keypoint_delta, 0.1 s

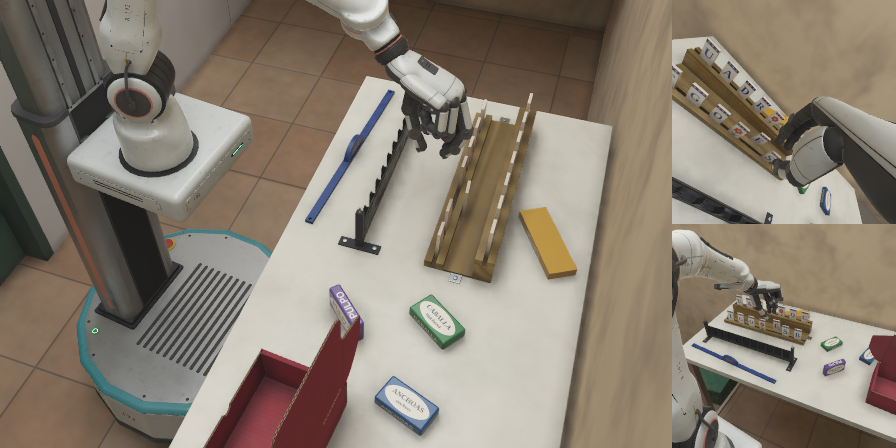R 169 949 1026, 1 97 -26, 94 -9 -32, 27, tips 21 43 176, 33 90 178, 9 91 178, -14 57 94, -30 56 85. Base. Camera 1118, -2 75 66, 100 2 0

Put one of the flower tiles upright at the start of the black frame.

R539526530493498490502497487t500500500i500500500m500500500r500500500l500500501 B500500500
